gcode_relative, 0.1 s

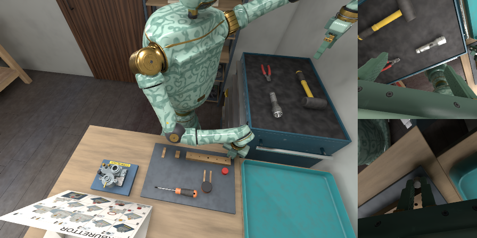R 444 -56 36, 0 1 -100, 96 29 0, 14. L 458 361 476, 0 0 -100, 0 -100 0, 110. Base. Camera 554 -514 867, -45 39 -80, 66 75 0

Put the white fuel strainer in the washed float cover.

T1 G91 G1 X-0.4 Y-0.5 Z11.5 A0.0 B0.0 C0.0 S0.3
